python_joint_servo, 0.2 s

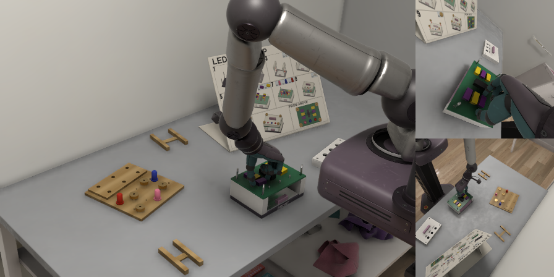R joints -44 64 -30 110 -8 31 130, 416 -2 84, 0 0 -100, -13 -99 0, 21, tips 15 21 125, 15 72 126, 6 44 74, -10 40 66, -21 39 60. Torso joints 813. Base. Camera -356 961 891, 62 -61 -49, -69 -73 3
arm.servo_j([-0.765, 1.123, -0.524, 1.916, -0.140, 0.536, 2.265])
arm.gripper.move(0.021)
arm.move_thumb(0.015, 0.021, 0.125)
arm.move_index(0.015, 0.072, 0.126)
arm.move_middle(0.006, 0.044, 0.074)
arm.move_ring(-0.010, 0.040, 0.066)
arm.move_little(-0.021, 0.039, 0.060)
torso.move(0.813)
base.move(0.000, 0.000, 0.000)

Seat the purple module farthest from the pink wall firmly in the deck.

arm.servo_j([-0.763, 1.124, -0.524, 1.917, -0.140, 0.533, 2.264])
arm.gripper.move(0.016)
arm.move_thumb(0.015, 0.027, 0.125)
arm.move_index(0.015, 0.066, 0.126)
arm.move_middle(0.006, 0.043, 0.074)
arm.move_ring(-0.010, 0.040, 0.065)
